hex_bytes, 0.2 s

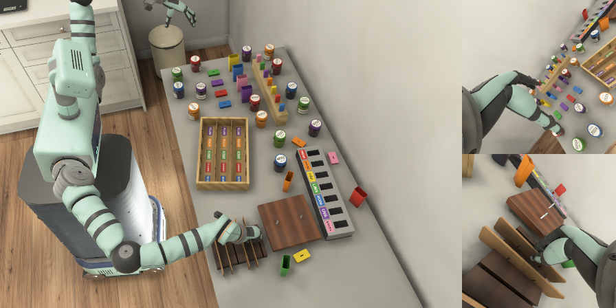R 70 1264 505, 0 100 0, 96 0 27, 0, tips 12 34 105, 18 45 105, 3 45 106. L -188 910 1210, 0 100 0, -100 0 -9, 81, tips 13 10 103, 18 -89 104, 3 -90 105. Base. Camera 2158, 0 82 57, 100 0 0

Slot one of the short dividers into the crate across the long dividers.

7FD80175A800800800FE6800800800800800800800800800800800800800800800000800800800800800800800800800800800800
